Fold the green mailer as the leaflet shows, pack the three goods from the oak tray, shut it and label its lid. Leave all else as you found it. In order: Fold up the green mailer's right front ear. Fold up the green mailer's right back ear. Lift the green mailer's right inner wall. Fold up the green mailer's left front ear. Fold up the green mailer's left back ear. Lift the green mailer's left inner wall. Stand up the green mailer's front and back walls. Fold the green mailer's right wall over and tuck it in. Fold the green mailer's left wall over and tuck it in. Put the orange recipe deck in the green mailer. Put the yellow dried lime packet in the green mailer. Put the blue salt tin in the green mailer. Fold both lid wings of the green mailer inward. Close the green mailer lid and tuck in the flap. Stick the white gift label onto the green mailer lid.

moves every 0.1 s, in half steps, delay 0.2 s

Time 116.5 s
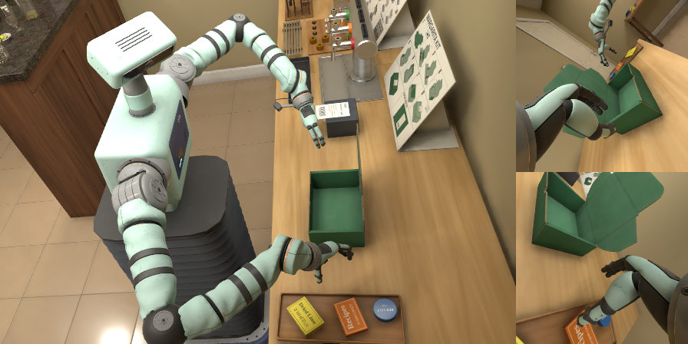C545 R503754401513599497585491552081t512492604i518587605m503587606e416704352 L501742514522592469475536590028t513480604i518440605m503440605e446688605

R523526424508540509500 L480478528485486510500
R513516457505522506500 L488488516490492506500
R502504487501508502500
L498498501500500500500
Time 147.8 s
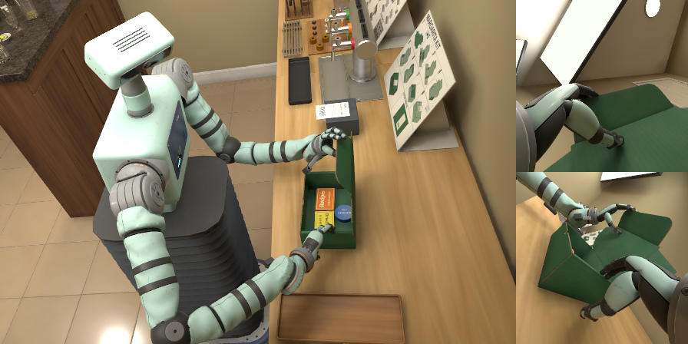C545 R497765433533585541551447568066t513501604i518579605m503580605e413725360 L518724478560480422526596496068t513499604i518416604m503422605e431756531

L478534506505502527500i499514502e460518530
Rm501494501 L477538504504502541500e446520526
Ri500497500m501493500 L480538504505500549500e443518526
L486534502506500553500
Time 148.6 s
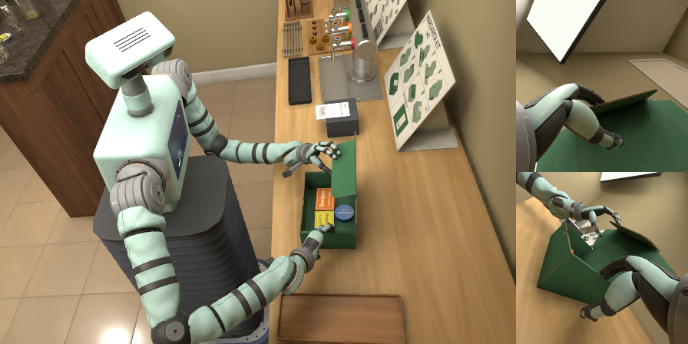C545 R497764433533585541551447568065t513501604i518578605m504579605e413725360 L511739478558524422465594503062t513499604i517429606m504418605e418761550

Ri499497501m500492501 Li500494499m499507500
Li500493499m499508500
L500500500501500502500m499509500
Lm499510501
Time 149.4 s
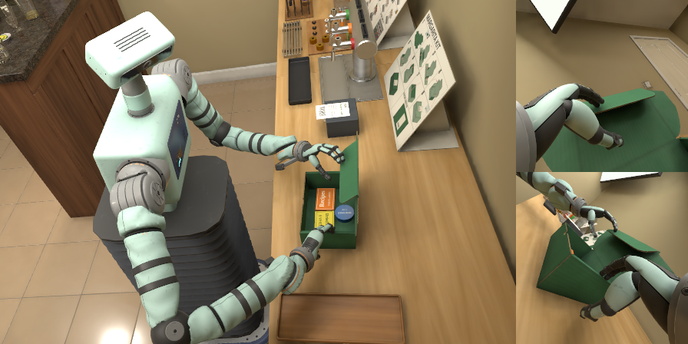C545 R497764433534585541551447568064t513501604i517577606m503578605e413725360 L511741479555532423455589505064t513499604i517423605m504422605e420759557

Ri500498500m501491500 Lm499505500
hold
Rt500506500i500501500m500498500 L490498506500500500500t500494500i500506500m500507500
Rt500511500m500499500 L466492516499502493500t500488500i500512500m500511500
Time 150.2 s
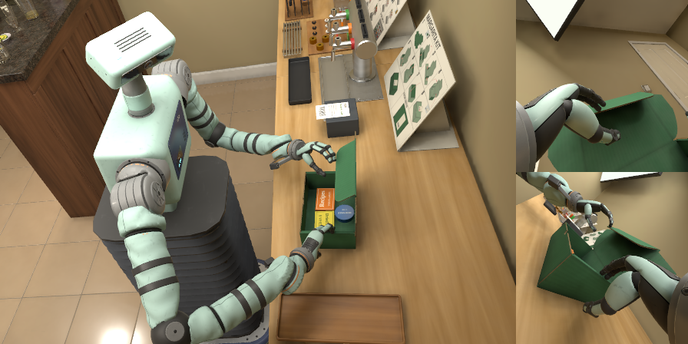C545 R497763433533585541551448568054t513511604i518578605m504578605e414722358 L504740483556528422464593507040t513488604i517435605m503435605e411761559

R492442488487478458500t500498500i500499500 L508496552530514447500t500497500i500504500m500494500
R492458485485476449500t500502500i500494500m500493500 L516498552535514446500t500499500i500501500m500503500
R495468483485474444500t500502500i500490500m500488500 L518500551535512446500t501489498i500506499m500508499
R494472481484472442500i500489500m500488500 L518498551532512445500t500498500i500501500m500504500
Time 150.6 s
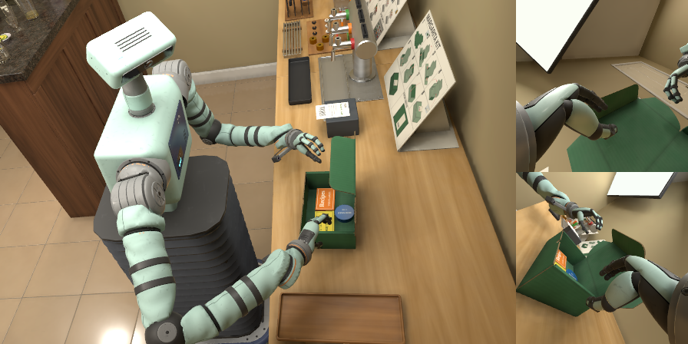C545 R497750430547579539530444577048t513516605i518577605m504576605e408725358 L503738494559522422501596528032t513481604i517442605m503433606e414759564

R494472481484474442500t500503500i500489500m500488500 L519498549532514445500m500505500
R497474481485474444500i500490500m500495500 L521500548535514446500t500496499i500504499m500503499
R506478479485472444500i500494500m500495500 L528500544535512446500t501484495i500511497m500506498
R516480478484472442500t500503499i500497499m500499500e524522521 L537502536532512445500t500501500i500499500m500501500
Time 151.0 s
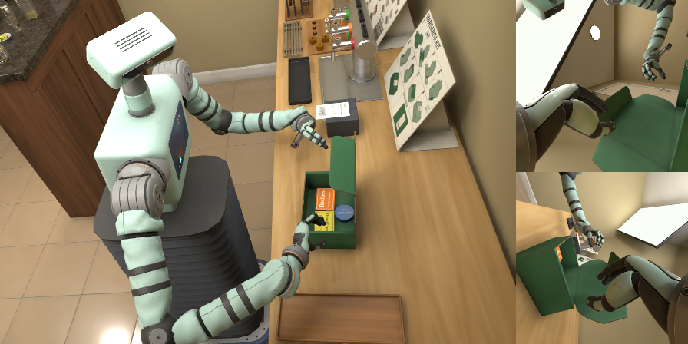C545 R497744426569558543489449585031t513519605i518563606m504562605e402736366 L507739505559517421542577548024t513478604i517443605m503440605e425753571

R529488475484474442500t501511497i500493498m500495499 L546502529532514445500t499507502i500494502m500500501
R547498472485474444500t499500500i500499500m500499500 L558504521533514447500i500493502
R561504470484474445500t500506499i500495499m500498499 L567506513533512447500t500505501
R569508469484476448500t499495502i500502501m500500501 L569506509530512447500
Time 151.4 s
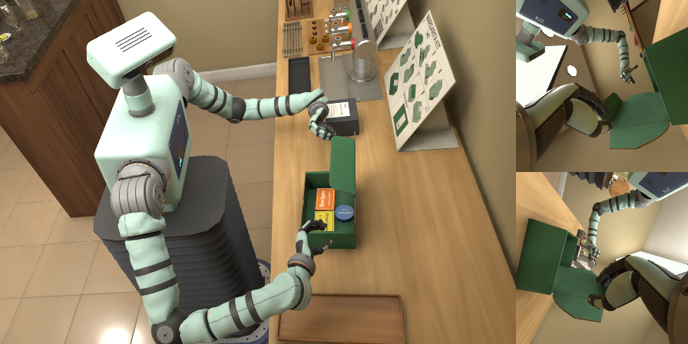C545 R504740420578526556449476583018t513526603i518555604m504558605e411741371 L519740513557512419575533557022t512477604i517443605m503442605e442744573

R559508485488476460500t500496501e590488536 L553504496523516459500
R534502521493476480500e574490536 L522500470513520481500e555464457
R513498545496478495500 L497498454505520496500e541480453
R504496547498482501500 L490496455500518500500e529486454
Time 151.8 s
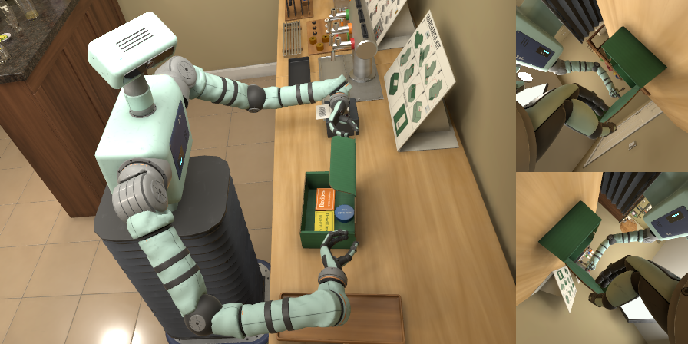C545 R516741417573508568432499573022t513522605i518557605m504558606e430739379 L530741512551508414586501551024t513479604i517443605m503442605e457734566

R503496540498488501500 L491496463500512500500e520492462
R502498530 L493498471
R500498518 L495498483
L496496493
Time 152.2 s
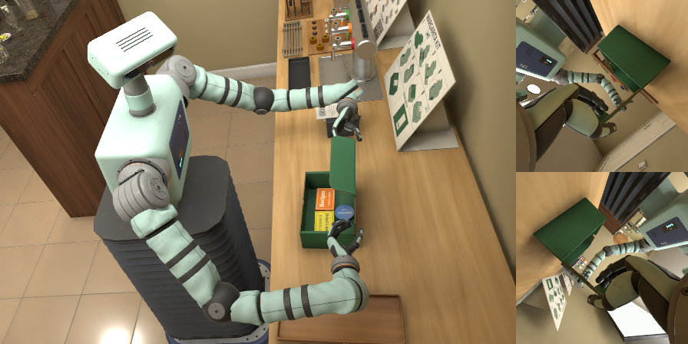C545 R518742427564509576424500564024t513521605i518557605m504558606e435738382 L529741502540509409591500541024t513479604i517443605m503442605e461733558

hold
hold
R497498503t500503500i500498500m500497500 L496498501t500497500i500503500m500502500
Rt500506500i500495500m500494500 L494498500t500494500i500506500m500505500
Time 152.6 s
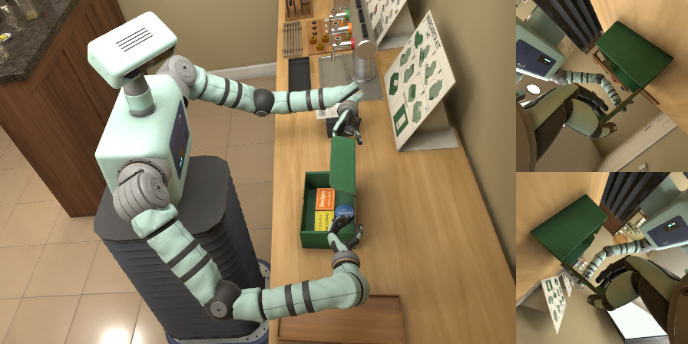C545 R518741428564509576424500565024t513521605i518557605m504558606e435738382 L528741501541509409591500541024t513479604i517443605m503442605e461733558

R494496502500498500500i500495500 L494496500500502500500m500505500
R493496501500496500500t500505500i500495500m500494500 L493496501500504500500t500495500i500506500m500505500
R491496502500500500500t500505500i500494500m500494500 L491496502500500500500t500496500i500506500m500505500
R488496505500508500500t500505500i500494500m500494500 L487498501500492500500t500496500i500506500m500505500
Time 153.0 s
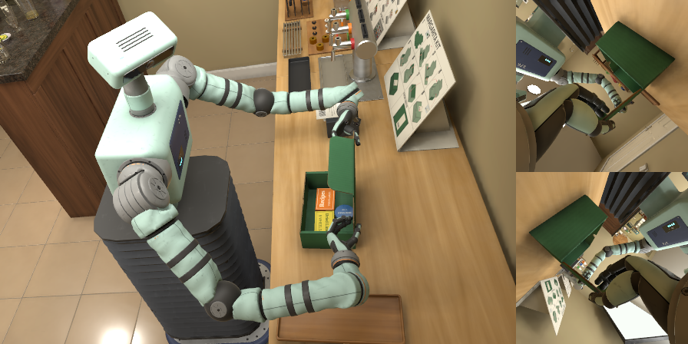C545 R517741429563509577423500564011t513527605i518551606m504551606e435738382 L528741501539509409592500540012t513473605i517450606m503448605e461733558

R484498509500520500500t500500499i500494500m500494500 L482498497500482500500t500499500i500506500m500505500
R479498513500530500500t500499500i500494500m500499499 L476496497500470500500t500501500i500501499m500505500
R475498517500546500500t501508498i500496498m500497498 L471496491500454500500m500505500
R473498524499560498500t502523492i499489494m500495497 L468498485500438500500t500497499i500503499m500500499
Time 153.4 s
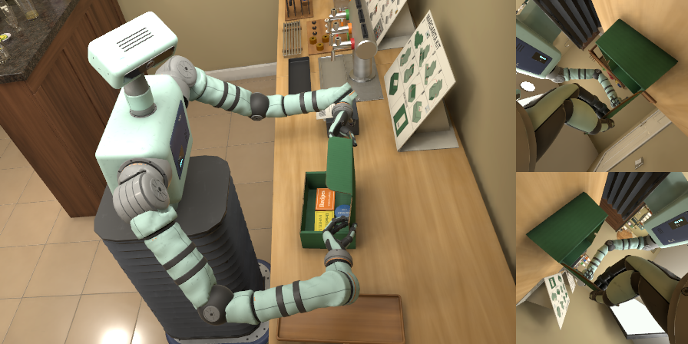C545 R514742430573510567432500574007t513526605i518546606m504546606e427744382 L525742501551510415586500552007t513473605i518454606m503453606e452742561

R474498528499570498500t504533484i499484490m500491495 L469498482499428498500t501482495i499511497m500503498
R480498531502576499500t504531484i499481490m501489495e407558579 L472498480499424498500t503471488i499519492m500506496e390558472
R484498533502574499500t504528485i499482490e423554610 L478498474500426500500t504468484i498523488m501510495e406538478
R489498533502570499500e440544632 L481498472499432498500t504473486i499524487m501511494e421530455
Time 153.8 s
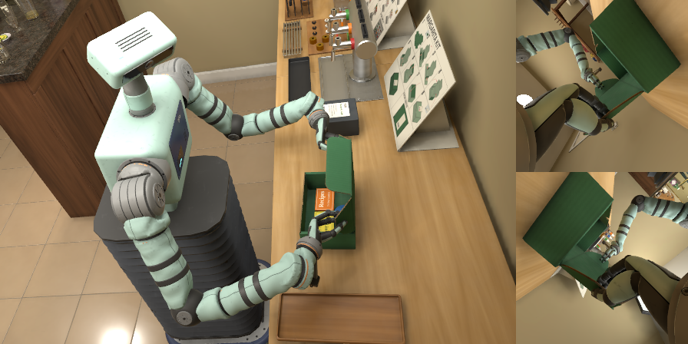C545 R510742434597510523477501597000t513533603i517544604m504546605e405756393 L520742498587510452549499587000t513468603i517456606m503454605e427757556

R495496534500560500500i499481490m499489494e459528635 L485496473497442497500e433524426
R498496531500550500500e472514629 L489496472499450498500i498523487e442514407
R501498528499542498500e481502621 L492496473502458499500t504473485m500509495e453504401
R503498524499534498500e487494604 L493496474502466499500e462496411
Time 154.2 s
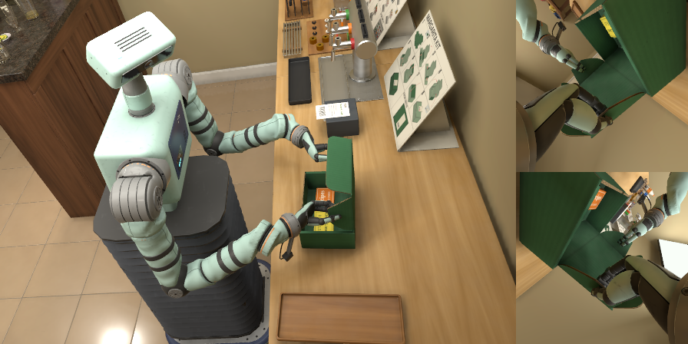C545 R509741440597509478523500597000t514533604i518543604m507545605e395763421 L517741493599510494506501600000t513468604i517458605m504456604e412762542

R502498517500518500500e496494562 L497498484500480500500
Re499496523 Lm501507496
R498500504498500501500
L499498498
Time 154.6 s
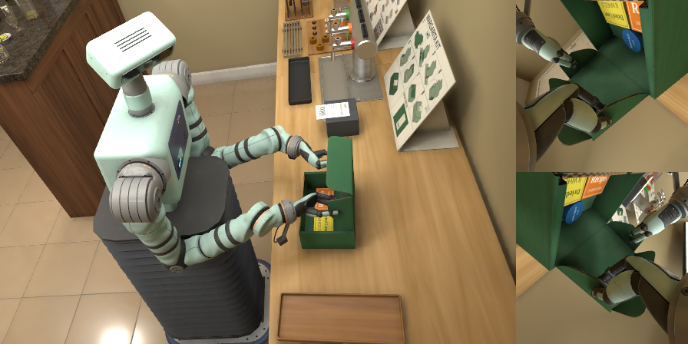C545 R509741442592509463538500593000t513533604i518543604m507544605e393762435 L517741490599509511489501599000t513467603i518458605m503457604e407762529

L496498498
R490500504500498500500e494504484 L487500501502502499500
R480504504500494500500e484506466 L479504500502504499500e491506526
R473512502500490500500e478506439 L473510502500510500500e498508558
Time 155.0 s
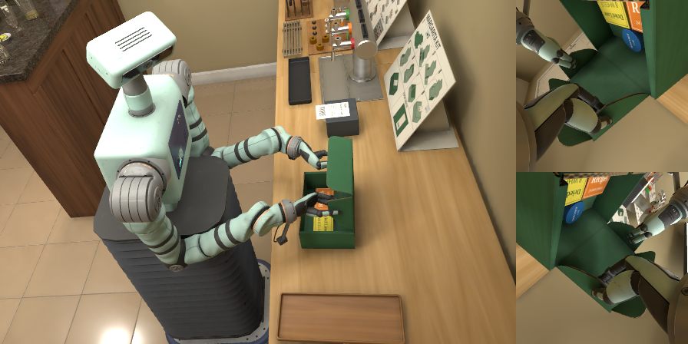C545 R508742442593509464537500593000t513533604i518543604m507544604e393762434 L515742491599509510490500600000t513467603i518458605m504457604e406762530

R469518504500484500500t504528484i498482490e478502411 L470516505501516502500e504506587
R467522502500478500500e482496388 L470522508500522500500e514500610
R469528501500474500500 L470528508500526500500e519490619
R472532498498472501500 L473532508501528502500e526478618
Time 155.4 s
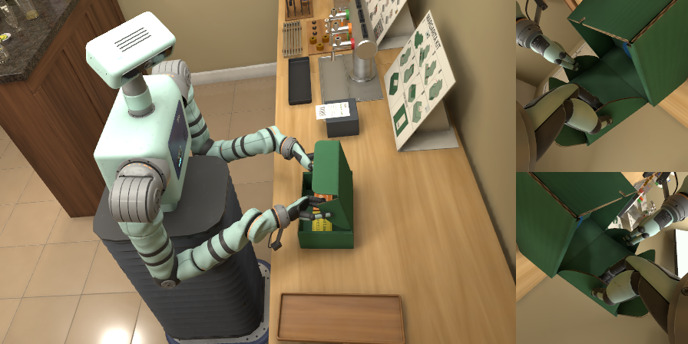C545 R502746443597508476524500597000t513534603i518543605m507543604e388763416 L508746491600508496504500600000t513467603i518457605m504457603e407763548

R476532497498472501500 L478534508501528502500t503474486i498523486m500505498e535468613
R482530497501476502500 L485530508500524500500e535464592
R489524496501484502500 L490524506500516500500e531468566
R495514497498492501500 L495514504501508502500
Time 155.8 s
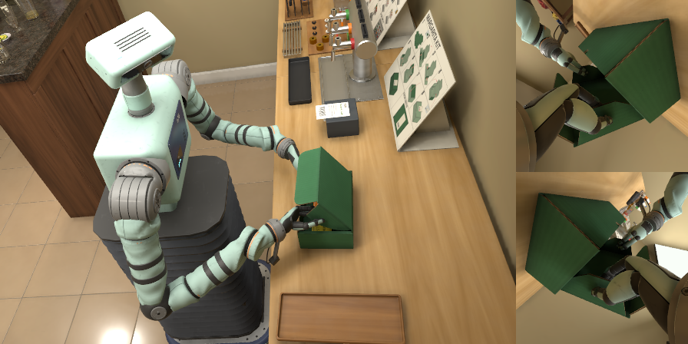C545 R497753443599508494506500600000t513534603i518543605m507543604e388756392 L504753492597508479522500598000t513467603i517458605m504457603e412757571

hold
hold
Lt503480491i499518490m500504498
Lt501493497i500506497m500501499
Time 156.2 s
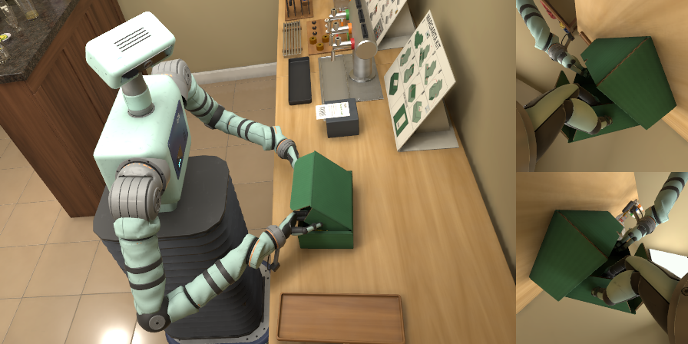C545 R496754443600509496504500600000t513534603i518543605m507543604e389754387 L503754493597509476524500597000t513467603i517457605m503457603e415754575

Rt505528484 Lt500501500i500499500m500499500
Lt500501500i500499500m500499500
Lt500501500i500498500m500498500
Lt500501500i500498500m500497500
Lt501504500i500493500m500493501
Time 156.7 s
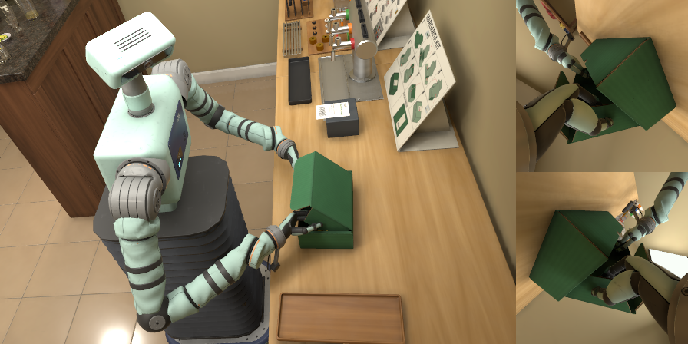C545 R496754443600509496504500600000t513534603i518543605m507543604e389754387 L503754493597509476524500597002t512470604i517456605m503456603e415754575

Lt501512500i500486500m500488501
Lt501519500i500482500m500483501
Lt501522500i500481500m500482501
Lt500518500i500482500m500481501
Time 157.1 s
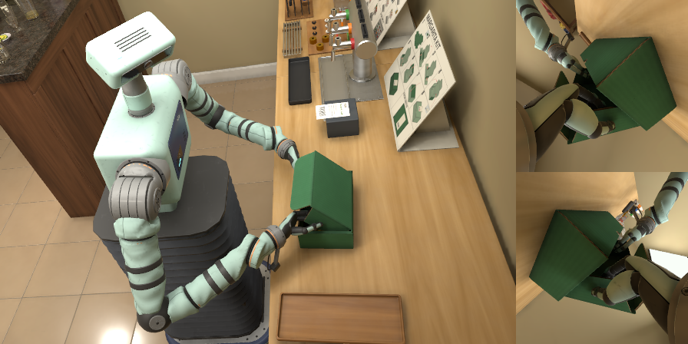C545 R496754443600509496504500600000t513534603i518543605m507543604e389754387 L504754493597509476524500597026t513482604i517443605m503444604e415754575

Rt506528484m497490494 Lt500512500i500485500m500485500
Lt499505500m500490500
hold
hold
